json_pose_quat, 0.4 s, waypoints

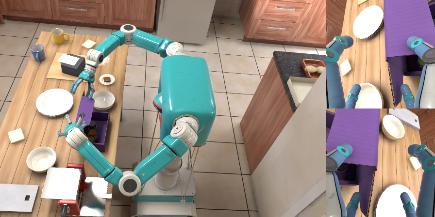R 543 -49 1111, 32 72 -62, 86 -50 -13, 107, tips 0 -61 123, 60 0 123, 0 59 123, -59 0 124. L 554 170 1113, 28 -73 -62, -89 -44 12, 105, tips 0 59 124, 60 0 123, 0 -60 123, -60 0 123. Base. Camera 277 1053 2329, -10 -64 -76, -99 4 11
{"right": {"position": [0.543, -0.049, 1.111], "rotation": [0.266, -0.793, -0.424, -0.346], "gripper": 0.107, "thumb": [0.000, -0.061, 0.123], "index": [0.060, 0.000, 0.123], "middle": [0.000, 0.059, 0.123], "ring": [-0.059, 0.000, 0.124]}, "left": {"position": [0.554, 0.170, 1.113], "rotation": [0.272, 0.779, -0.453, 0.339], "gripper": 0.105, "thumb": [0.000, 0.059, 0.124], "index": [0.060, 0.000, 0.123], "middle": [0.000, -0.060, 0.123], "ring": [-0.060, 0.000, 0.123]}, "base": [0.000, 0.000, 0.000]}

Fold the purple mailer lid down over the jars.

{"right": {"position": [0.545, -0.047, 1.117], "rotation": [0.147, -0.816, -0.485, -0.279], "gripper": 0.104, "thumb": [0.000, -0.057, 0.124], "middle": [0.000, 0.060, 0.124], "ring": [-0.060, 0.000, 0.124]}, "left": {"position": [0.556, 0.168, 1.122], "rotation": [0.154, 0.800, -0.509, 0.277], "thumb": [0.000, 0.059, 0.123], "index": [0.059, 0.000, 0.123], "middle": [0.000, -0.059, 0.123], "ring": [-0.059, 0.000, 0.123]}, "base": [0.000, 0.000, -0.001]}
